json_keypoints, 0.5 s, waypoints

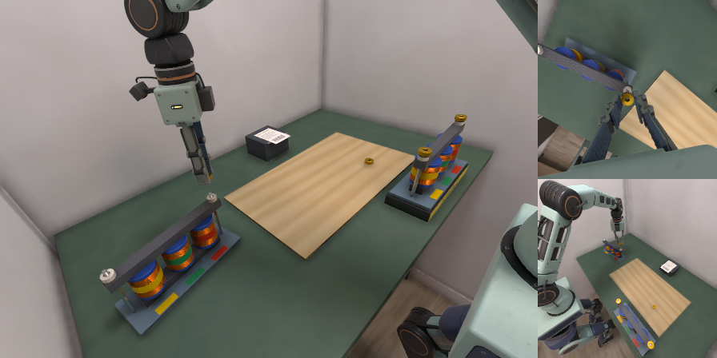R 567 198 998, 0 0 -100, 78 -63 0, 26. Base. Camera 130 384 1276, 64 -52 -57, -68 -73 -9
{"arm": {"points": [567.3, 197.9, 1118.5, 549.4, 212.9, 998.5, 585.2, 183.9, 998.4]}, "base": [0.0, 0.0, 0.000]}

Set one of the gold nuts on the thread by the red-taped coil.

{"arm": {"points": [567.8, 198.5, 1085.3, 553.5, 210.4, 965.4, 582.1, 187.3, 965.3]}, "base": [-0.4, -0.2, 0.000]}
